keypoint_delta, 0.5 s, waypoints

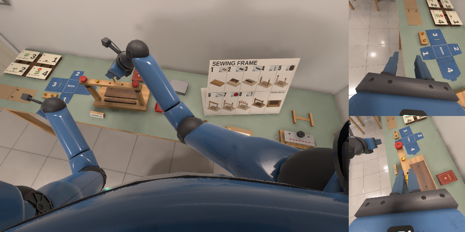R -276 538 484, -69 70 21, 29 0 96, 13. L -613 681 390, -68 65 33, 44 0 90, 44. Base. Camera 808, 0 89 46, 100 0 0

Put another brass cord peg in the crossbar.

R478503505503500505499500494 L500500500 B500500500
